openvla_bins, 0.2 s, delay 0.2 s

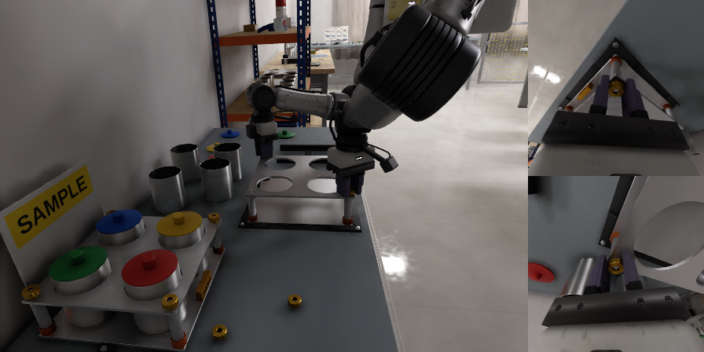R 0 -72 1038, 5 90 42, 43 36 -83, 23. L 199 30 790, 5 90 42, -91 22 -35, 23. Base. Camera 471, -5 -90 -42

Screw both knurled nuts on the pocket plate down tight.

128 128 128 128 128 128 102 128 128 128 128 128 128 1 128 128 128
